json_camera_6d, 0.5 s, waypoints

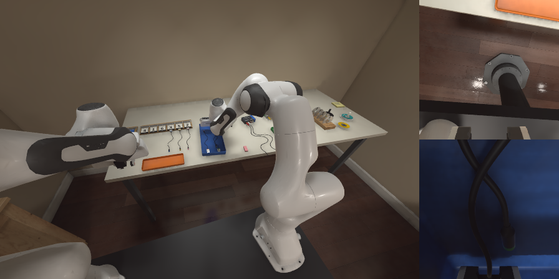R 33 -97 1120, -5 41 91, -99 8 -9, 17. L -350 106 643, 0 73 68, 93 -24 26, 30. Camera 720, 0 -73 -68
{"right": {"position": [0.033, -0.097, 1.120], "rotation": [0.108, 0.907, -0.407, -0.993, 0.080, -0.086], "gripper": 0.017}, "left": {"position": [-0.350, 0.106, 0.643], "rotation": [-0.360, -0.638, 0.681, 0.933, -0.245, 0.264], "gripper": 0.030}}

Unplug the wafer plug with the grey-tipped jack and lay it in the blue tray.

{"right": {"position": [0.033, -0.092, 1.125], "rotation": [0.108, 0.913, -0.393, -0.993, 0.080, -0.086], "gripper": 0.000}, "left": {"position": [-0.351, 0.107, 0.642], "rotation": [-0.345, -0.642, 0.685, 0.939, -0.233, 0.253], "gripper": 0.030}}
